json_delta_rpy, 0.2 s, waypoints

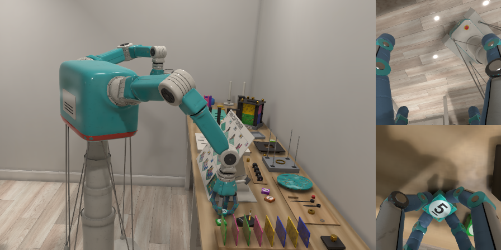R 210 -695 16, 2 1 -100, -84 -54 -2, 27, tips 0 -19 123, 21 0 123, 0 22 123, -19 0 124. L 379 108 277, 1 0 -100, -5 -100 0, 126, tips 0 73 123, 73 0 123, 0 -73 123, -73 0 123. Base. Camera -556 -1528 665, 55 78 -29, 83 -56 6

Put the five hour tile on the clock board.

{"right": {"position": {"x": 0.1, "y": 0.7, "z": 31.7}, "rotation": {"roll": 0.0, "pitch": -0.1, "yaw": 0.0}, "grip": 0.10, "thumb": {"thumb_x": 0.0, "thumb_y": 7.3, "thumb_z": -3.5}, "index": {"index_x": -14.6, "index_y": 0.0, "index_z": -6.0}, "middle": {"middle_x": 0.0, "middle_y": -15.0, "middle_z": -5.9}, "ring": {"ring_x": 16.2, "ring_y": 0.0, "ring_z": -7.0}}, "left": {"position": {"x": -0.2, "y": 0.2, "z": 0.1}}, "base": {"forward": 0.1, "left": 0.0, "turn_left": 0.0}}
